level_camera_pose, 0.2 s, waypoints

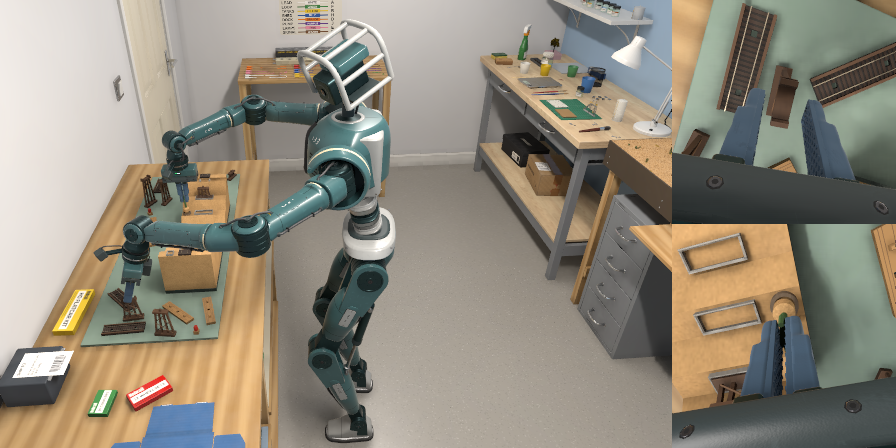R -517 916 1595, 0 100 1, -100 1 -8, 5. L -561 946 1127, -31 95 -6, -22 -1 98, 30. Base. Camera 1047, 0 54 84, 100 0 0
R371729649500600501400501492005 L360736532469595494478499598030 B500500500

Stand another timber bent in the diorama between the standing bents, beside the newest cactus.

R371730649501600501400501492000 L360740532
